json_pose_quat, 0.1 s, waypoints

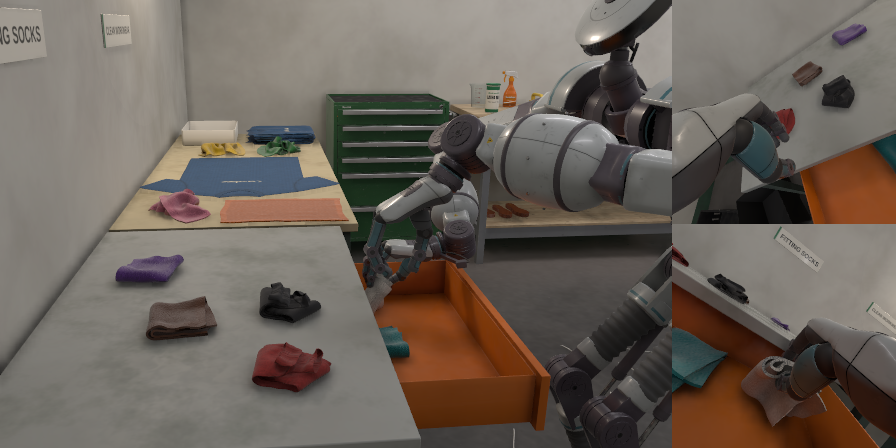R 636 -182 749, 61 -1 -79, 79 -1 61, 7, tips 22 44 152, 30 72 154, 5 72 154. L 684 259 975, 0 0 -100, -100 -7 0, 34, tips 21 -31 153, 30 -85 154, 6 -85 155. Base. Camera 947 1321 1394, -13 -94 -30, -99 13 1
{"right": {"position": [0.636, -0.182, 0.749], "rotation": [0.230, 0.673, 0.665, 0.229], "gripper": 0.007, "thumb": [0.022, 0.044, 0.152], "index": [0.030, 0.072, 0.154], "middle": [0.005, 0.072, 0.154]}, "left": {"position": [0.684, 0.259, 0.975], "rotation": [0.000, 0.730, -0.683, -0.002], "gripper": 0.034, "thumb": [0.021, -0.031, 0.153], "index": [0.030, -0.085, 0.154], "middle": [0.006, -0.085, 0.155]}, "base": [0.000, 0.000, 0.000]}

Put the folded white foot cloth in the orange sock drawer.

{"right": {"position": [0.622, -0.182, 0.738], "rotation": [0.214, 0.678, 0.670, 0.213], "gripper": 0.000, "thumb": [0.023, 0.053, 0.150], "index": [0.029, 0.064, 0.152], "middle": [0.006, 0.070, 0.153]}, "left": {"thumb": [0.022, -0.031, 0.153]}}
